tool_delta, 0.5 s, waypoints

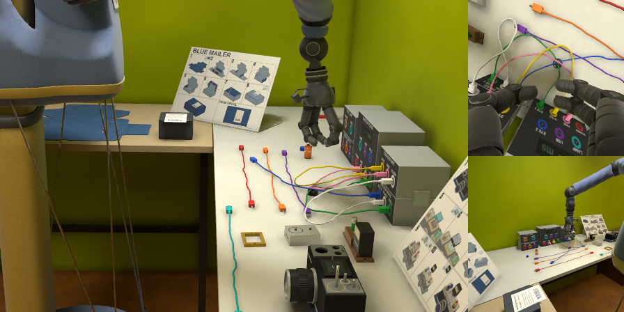R 259 493 1637, 15 98 -12, -43 17 89, 26, tips 0 -25 158, 15 24 160, -15 24 160. Base. Camera 640, 1 31 95, 100 -3 0

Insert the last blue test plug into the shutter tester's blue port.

R516625491486490437499t500500501i500500500m500500500 B500500500
